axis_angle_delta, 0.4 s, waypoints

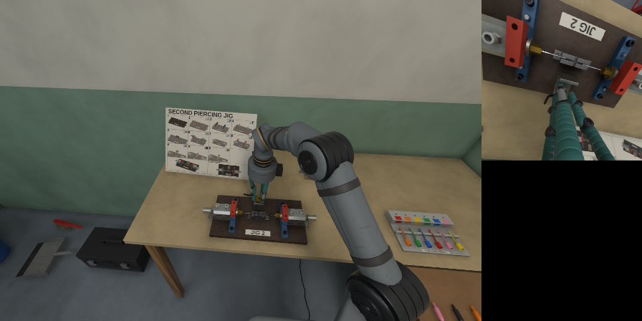R 567 152 47, 1 0 -100, -87 50 -1, 26. Base. Camera 24 177 717, 75 7 -66, 9 -100 0

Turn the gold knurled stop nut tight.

position: 0.0 -0.1 0.1; rotation: 0.01 0.00 -1.00 28.2; gripper: 3.6
base: 0.0 0.0 0.0
